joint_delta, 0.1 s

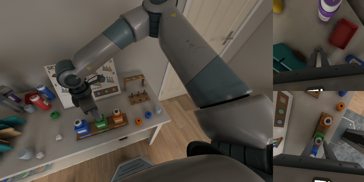R joints 114 1 -106 114 -74 67 2, 437 96 948, 0 0 -100, -97 -25 0, 42. L joints 84 51 -90 44 -90 83 -133, 717 625 835, 0 0 -100, 81 -59 0, 15. Torso joints 657. Base. Camera 155 -22 1382, 64 -22 -74, -32 -95 1

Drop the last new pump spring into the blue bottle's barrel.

R519544516508526524464500 L539539502564495536531498 B500500500
